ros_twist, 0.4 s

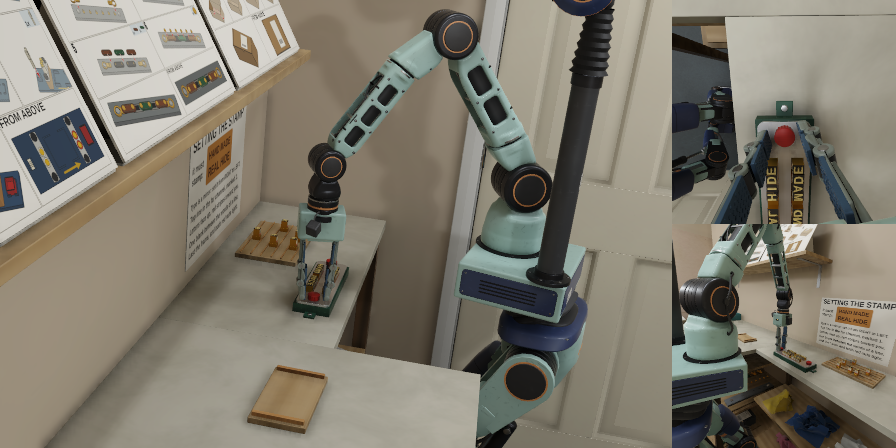R 375 253 872, 0 0 -100, 88 47 0, 37. Base. Camera -293 1864 1665, 34 -87 -35, -91 -40 10

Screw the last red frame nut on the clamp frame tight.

twist: {linear: {x: 0.005, y: -0.004, z: -0.002}, angular: {x: 0.01, y: 0.00, z: 2.15}}
gripper: {position: 0.037}
cmd_vel: {linear: {x: 0.000, y: 0.000}, angular: {z: 0.000}}
